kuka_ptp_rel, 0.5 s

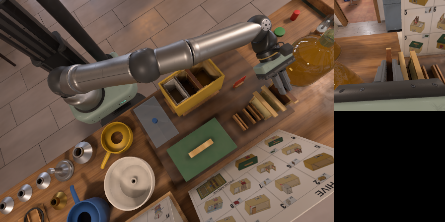R joints -48 67 47 50 77 -76 97, 521 637 128, 84 1 -54, 1 -100 -1, 13. Torso joints 390. Base. Camera 568 255 768, -32 1 -95, 53 83 -16

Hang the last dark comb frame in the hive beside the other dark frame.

PTP_REL {A1 3.19, A2 -10.49, A3 3.17, A4 8.81, A5 4.09, A6 -4.77, A7 -1.13}
GRIP(0.0)
